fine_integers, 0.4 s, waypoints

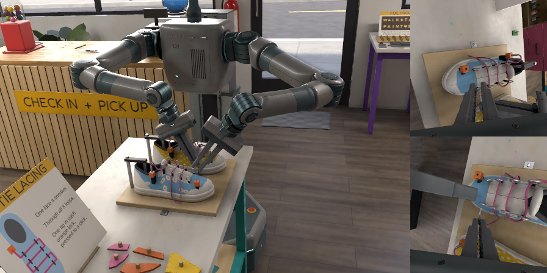R 564 213 919, -1 45 -90, 21 -87 -44, 5. L 622 251 942, 8 -60 -80, 11 -79 60, 12. Base. Camera 1606 740 1574, -82 -38 -43, -40 92 -6
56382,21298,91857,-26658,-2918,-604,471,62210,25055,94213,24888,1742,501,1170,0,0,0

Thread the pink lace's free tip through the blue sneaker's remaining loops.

58405,21764,92062,-26689,-2875,-986,0,62392,24530,93530,24892,1746,504,1169,1,-4,-4
